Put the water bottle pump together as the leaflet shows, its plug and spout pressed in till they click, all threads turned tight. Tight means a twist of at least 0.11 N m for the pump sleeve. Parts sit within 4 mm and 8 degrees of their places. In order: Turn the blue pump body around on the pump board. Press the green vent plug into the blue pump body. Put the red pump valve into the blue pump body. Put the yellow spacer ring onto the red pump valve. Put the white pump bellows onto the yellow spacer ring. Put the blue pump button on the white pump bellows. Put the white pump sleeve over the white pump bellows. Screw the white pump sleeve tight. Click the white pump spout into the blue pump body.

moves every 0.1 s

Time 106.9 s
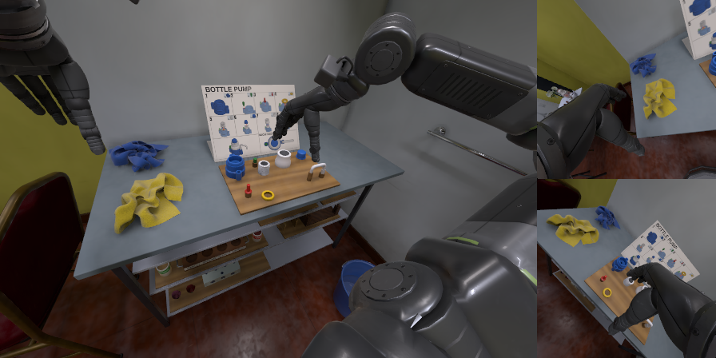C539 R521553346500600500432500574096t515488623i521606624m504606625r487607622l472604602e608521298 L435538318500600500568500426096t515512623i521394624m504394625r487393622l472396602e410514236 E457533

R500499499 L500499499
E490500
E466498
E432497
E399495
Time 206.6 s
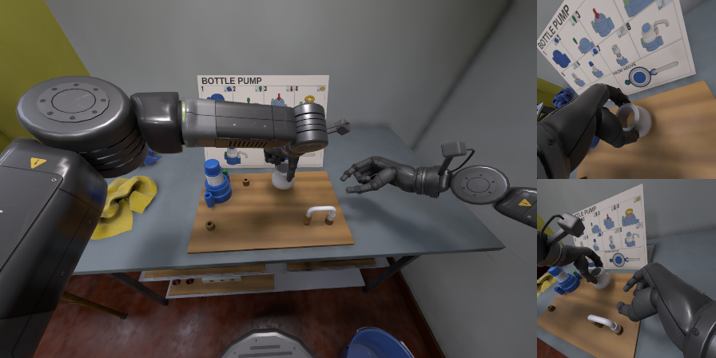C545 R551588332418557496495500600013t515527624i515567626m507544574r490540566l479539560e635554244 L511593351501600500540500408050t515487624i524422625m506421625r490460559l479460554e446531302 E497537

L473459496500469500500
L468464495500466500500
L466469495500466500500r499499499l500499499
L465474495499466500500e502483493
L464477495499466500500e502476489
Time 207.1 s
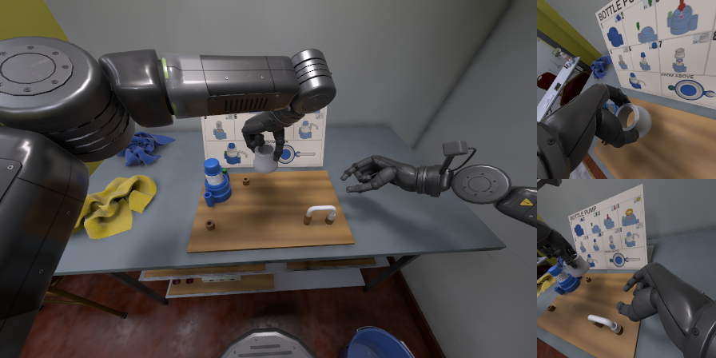C546 R551588332418557496495500600013t515527624i515567626m507544574r490540566l479539560e635554244 L499577349501600501578500437050t515487624i524422625m506421625r490459557l479459552e446523299 E497537

L462480494500466500500r500499499l500499499e502475489
L460482493500465501500e499478488
L457483494500465501500e495483490
L455485494500467500500e492485492
L453489493500470500500e484490494
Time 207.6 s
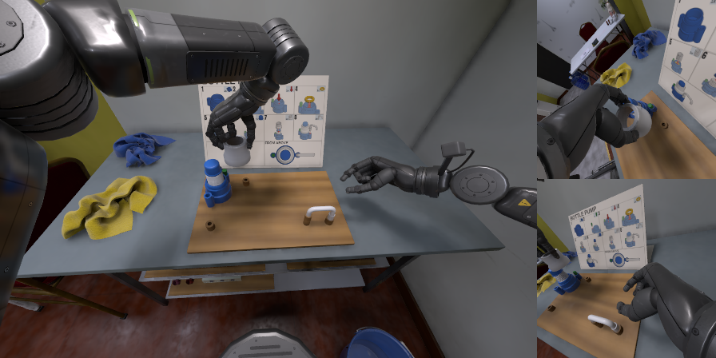C545 R551588332418557496495500600013t515527624i515567626m507544574r490540566l479539560e635554245 L478568347500600501600500496050t515487624i524422625m506421625r490458556l478458551e444513294 E497537

L455494493500474500500e481494496
L464501494499480500500e483501500
L476505495499488500500e487503501
L488506497500494500500e493504502
hold
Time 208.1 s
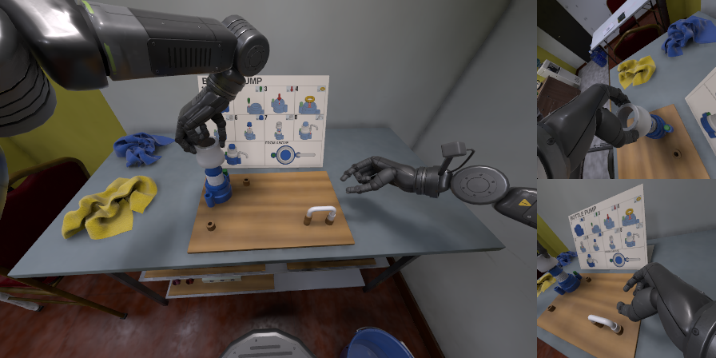C545 R552588332418557496495500600013t515527624i515567626m507544574r490540566l479539560e636554245 L463569345500600501597500526050t515487624i524422625m506421625r490458556l478458551e436512293 E497537

hold
hold
hold
L499501499
L498504499
L498509499
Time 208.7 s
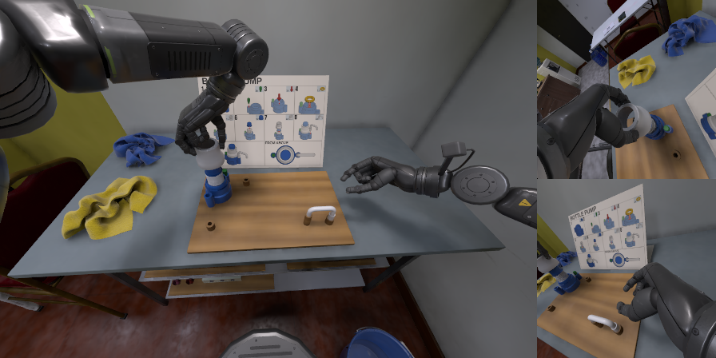C545 R552588332418557496495500600013t515527624i515567626m507544574r490540566l479539560e636554245 L463570345500600501597500526050t515487624i524422625m506421625r490458556l478458551e436512293 E497537

L498513499
L499516499
L499518499
L499518499
L499517499
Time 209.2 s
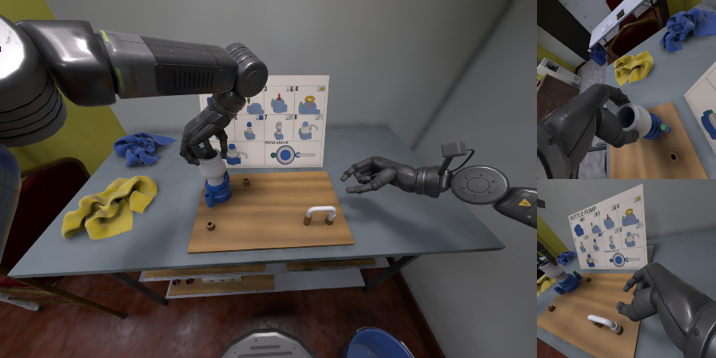C545 R552588332418557496495500600013t515527624i515567626m507544574r490540566l479539560e636554245 L463578345500600501597500526050t515487624i524422625m506421625r490458556l478458551e435516295 E497537

L499516499
L499514499
L499513499
L499511498
L499510498
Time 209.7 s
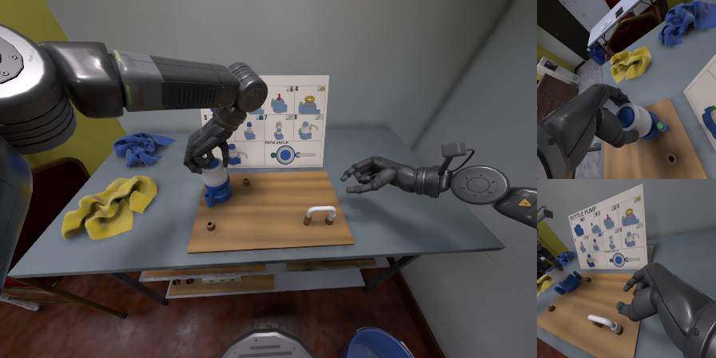C545 R552588332418557496495500600013t515527624i515567626m507544574r490540566l479539560e636554245 L463585345500600501597500526050t515487624i524422625m506421625r490458556l478458551e434519297 E497537

L499507499500500500500
L499505499
L500503499
hold
hold
hold
